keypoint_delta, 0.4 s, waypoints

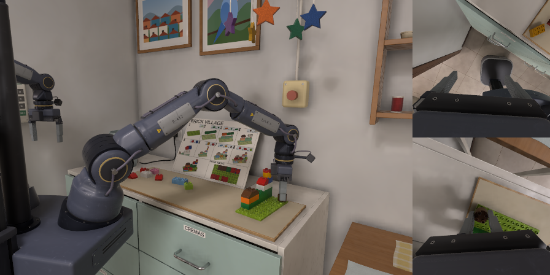R 274 362 903, 0 100 0, -21 0 -98, 30. L -646 188 1061, 0 100 0, 98 0 -21, 110. Base. Camera 400, 0 17 99, 100 0 0

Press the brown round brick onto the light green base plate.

R499513500494500470506500529 L499500500500500500500500500
